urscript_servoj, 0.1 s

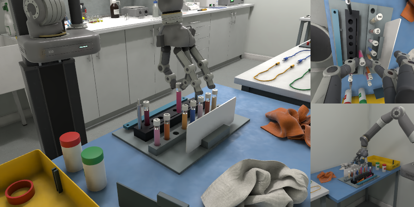R joints -31 30 -8 104 -8 44 -1, 588 228 157, 14 3 -99, 97 18 14, 13, tips 0 -19 175, 30 97 175, 0 17 177, -30 97 175. Torso joints 775. Camera 1157 -250 435, -75 51 -42, 57 82 -2
servoj([-0.5413, 0.5265, -0.1467, 1.8195, -0.1339, 0.7709, -0.0130])
rq_move(234)
set_thumb([0.000, -0.019, 0.175])
set_index([0.030, 0.097, 0.175])
set_middle([0.000, 0.017, 0.177])
set_ring([-0.030, 0.097, 0.175])
set_torso([0.775])

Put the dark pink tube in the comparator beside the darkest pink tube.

servoj([-0.4809, 0.4944, -0.1716, 1.8766, -0.0967, 0.7446, -0.1125])
rq_move(255)
set_thumb([0.000, -0.010, 0.172])
set_index([0.030, 0.095, 0.176])
set_middle([0.000, 0.005, 0.172])
set_ring([-0.030, 0.095, 0.176])
